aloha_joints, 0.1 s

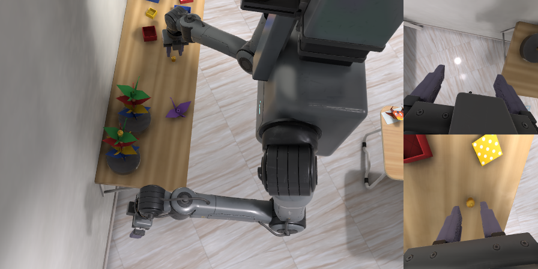R joints 0 -2 38 74 5 -72 -147, 322 -460 859, 0 0 -100, -97 -26 0, 36. L joints -19 -1 1 116 1 -85 -2, 364 250 1029, 21 0 -98, 0 -100 0, 94. Torso joints 706. Base. Camera 284 612 2484, -5 -41 -91, -99 -8 10
[-0.332, -0.013, 0.015, 2.031, 0.022, -1.492, -0.041, 1.00, -0.008, -0.039, 0.665, 1.287, 0.079, -1.259, -2.572, 0.38, 0.706, 0.000, 0.000, 0.000]

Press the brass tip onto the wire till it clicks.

[-0.332, -0.013, 0.014, 2.031, 0.022, -1.492, -0.040, 1.00, -0.008, -0.036, 0.663, 1.286, 0.077, -1.261, -2.574, 0.38, 0.706, 0.000, 0.000, 0.000]
